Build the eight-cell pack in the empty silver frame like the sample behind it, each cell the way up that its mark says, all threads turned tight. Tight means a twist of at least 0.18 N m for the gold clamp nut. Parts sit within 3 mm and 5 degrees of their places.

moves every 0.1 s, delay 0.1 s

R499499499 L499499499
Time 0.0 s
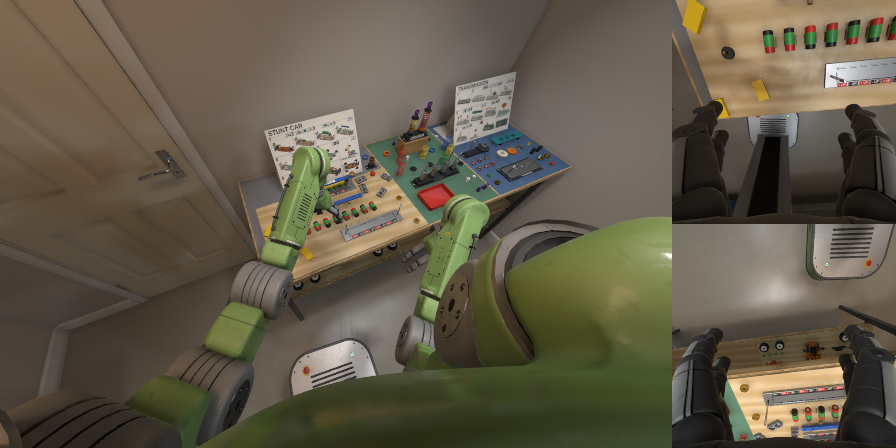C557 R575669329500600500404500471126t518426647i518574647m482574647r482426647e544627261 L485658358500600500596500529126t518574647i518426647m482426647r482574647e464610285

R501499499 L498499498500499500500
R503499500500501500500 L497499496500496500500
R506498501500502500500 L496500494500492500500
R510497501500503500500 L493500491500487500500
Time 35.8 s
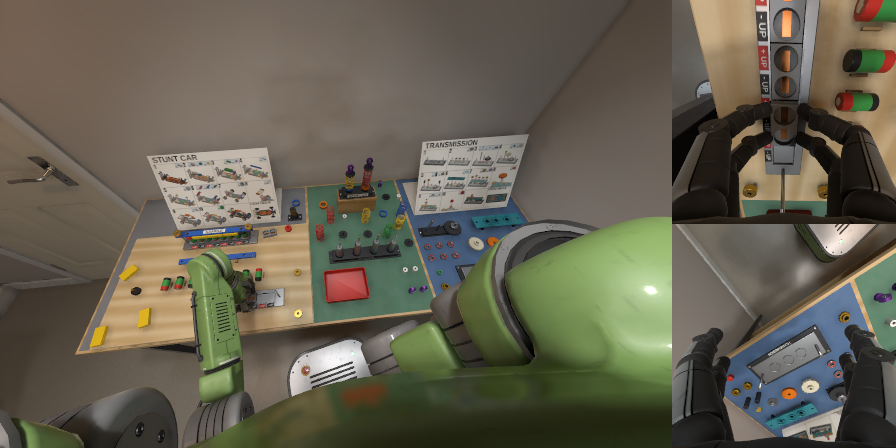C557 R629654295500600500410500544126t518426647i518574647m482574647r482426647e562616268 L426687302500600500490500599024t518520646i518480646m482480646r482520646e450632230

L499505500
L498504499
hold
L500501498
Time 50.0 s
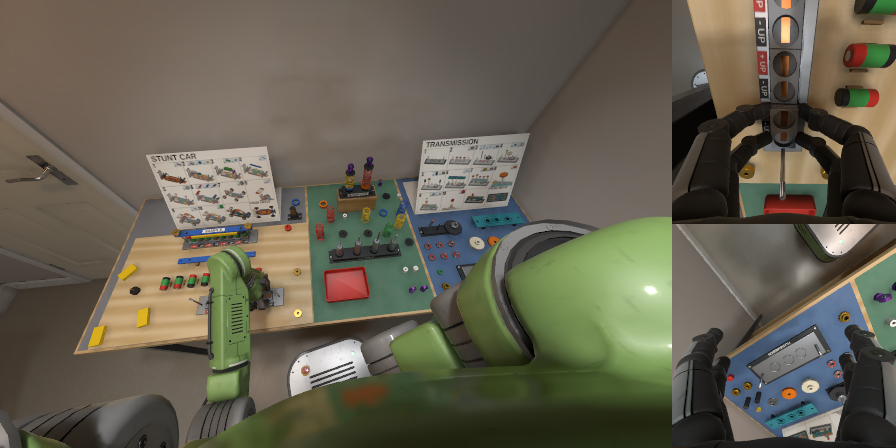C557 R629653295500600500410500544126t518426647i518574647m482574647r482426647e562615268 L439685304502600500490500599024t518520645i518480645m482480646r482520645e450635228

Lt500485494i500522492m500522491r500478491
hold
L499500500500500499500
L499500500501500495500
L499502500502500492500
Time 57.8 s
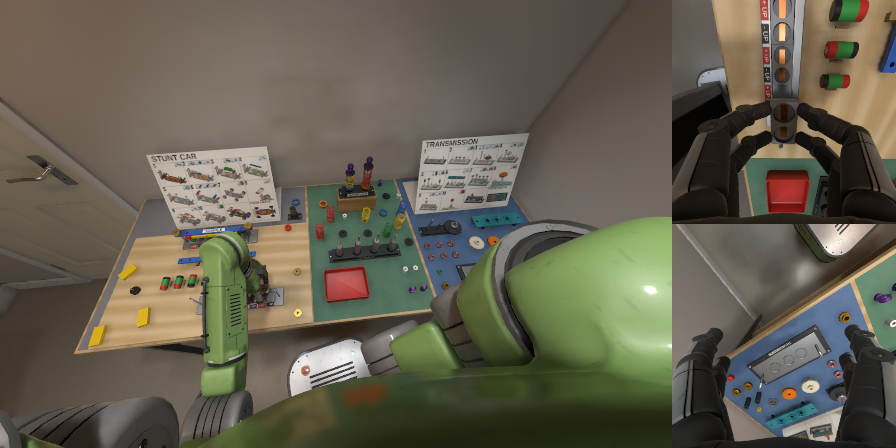C557 R629653296500600500410500544126t518426647i518574647m482574647r482426647e562615269 L441672305500600501490499600024t518520646i518479646m482479646r482520646e449630232

L499533499
L500525499
L500515499
L500507499
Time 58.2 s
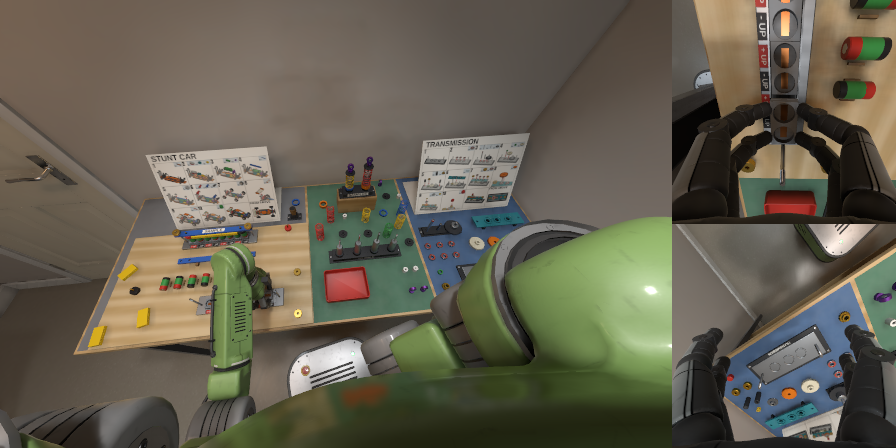C557 R629653295500600500410500544126t518426647i518574647m482574647r482426647e562615268 L441684304500600500490500600024t518520646i518479646m482479646r482520646e450635229

hold
hold
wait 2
L500502499
L500504499
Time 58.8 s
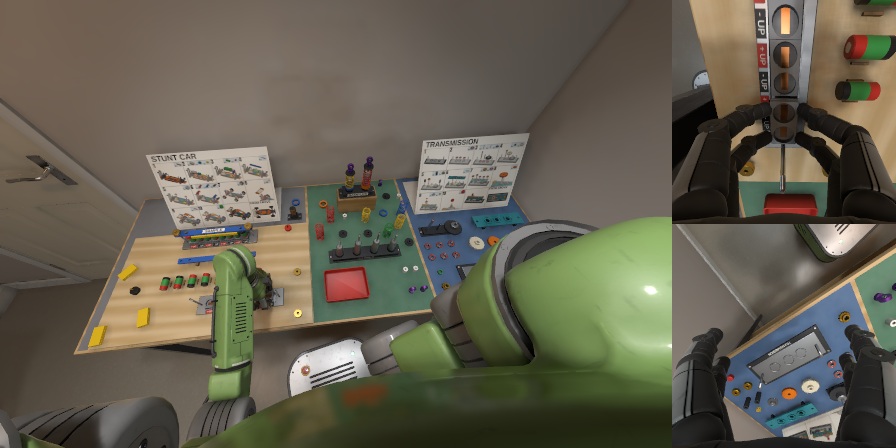C557 R629653295500600500410500544126t518426647i518574647m482574647r482426647e562615268 L441685304500600500490500600024t518520646i518479646m482479646r482520646e449636229

L500504500
L499503500
L498502499
L498503499
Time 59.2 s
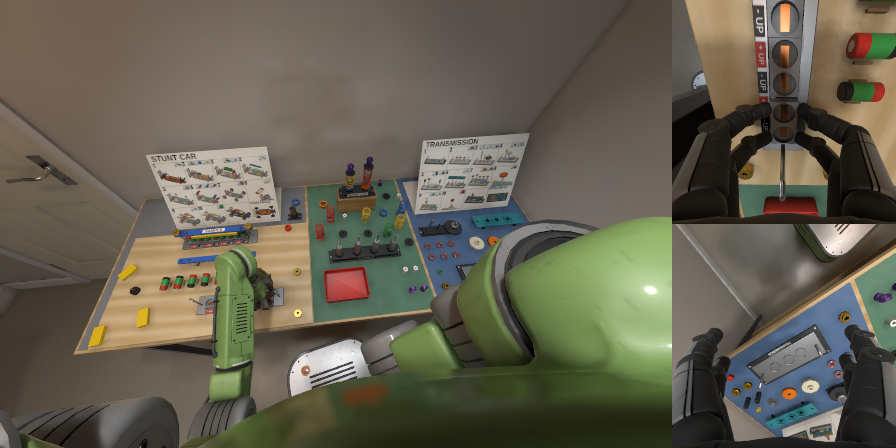C557 R629653295500600500410500544126t518426647i518574647m482574647r482426647e562615268 L441687304500600500490500600024t518520646i518479646m482479646r482520646e449636229

L499503499
L499502499
L500501499
L500501499
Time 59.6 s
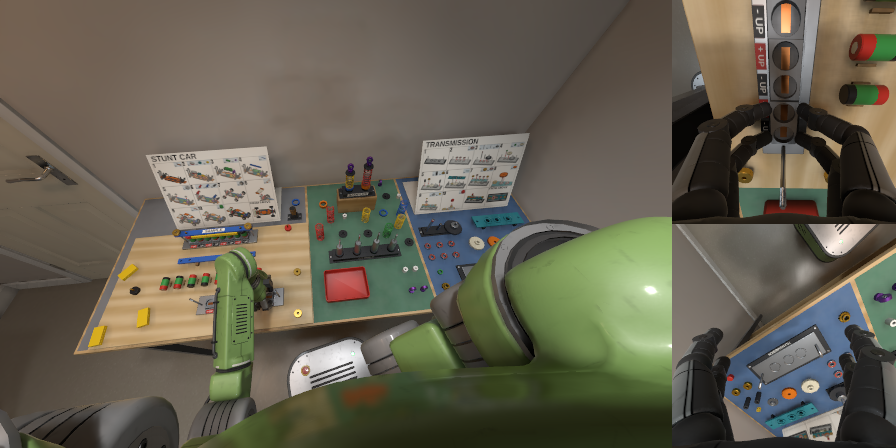C557 R629653295500600500410500544126t518426647i518574647m482574647r482426647e562615268 L441688304500600500490500600024t518520646i518479646m482479646r482520646e450637228

L500502500
hold
L499500499
hold
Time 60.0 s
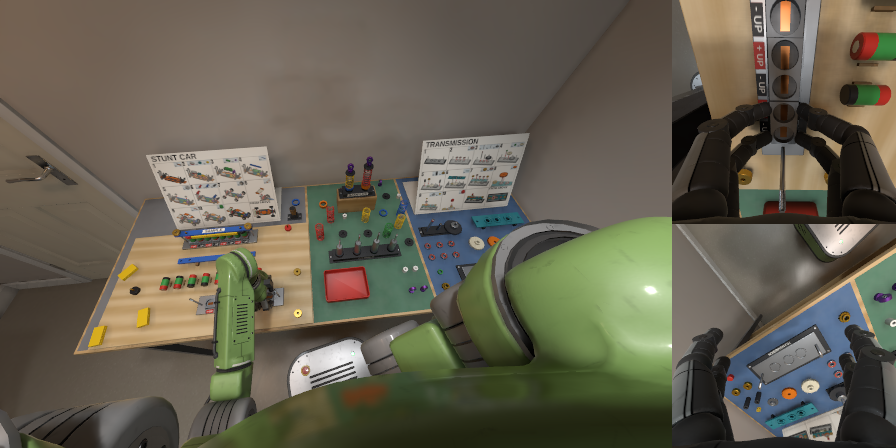C557 R629653295500600500410500544126t518426647i518574647m482574647r482426647e562615268 L441689304500600500490500600024t518520646i518479646m482479646r482520646e450637228

hold
Lt500492497i500512496m500511496r500489496
Lt500497499i500504499m500504499r500496499
Lt500501500i500499500m500499500r500501500
Lt500501500i500499500m500499500r500501500
Lt500502500i500498500m500498500r500502500
Lt500502500i500498500m500498500r500502500
Lt500502500i500498500m500498500r500502500
Lt500502500
